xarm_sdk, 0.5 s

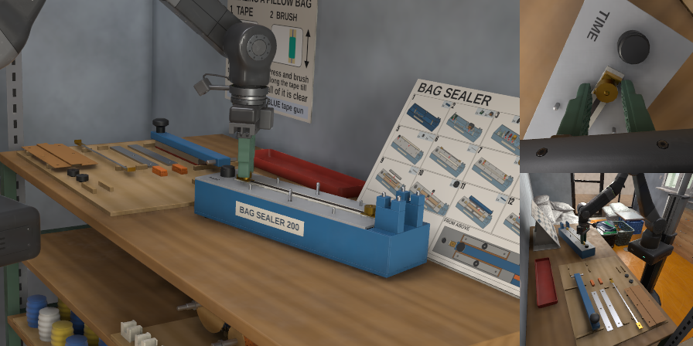R 518 -256 98, 0 0 -100, 85 53 0, 28. Base. Camera -607 -1275 461, 73 64 -24, 67 -75 4
arm.set_servo_cartesian([518.4, -256.1, 98.2, 179.7, 0.0, 121.9])
arm.set_gripper_position(220)
base.move(0.0, 0.0, 0.0)

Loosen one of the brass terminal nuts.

arm.set_servo_cartesian([519.0, -256.2, 98.5, 180.0, -0.1, 57.9])
base.move(0.1, 0.0, 0.0)
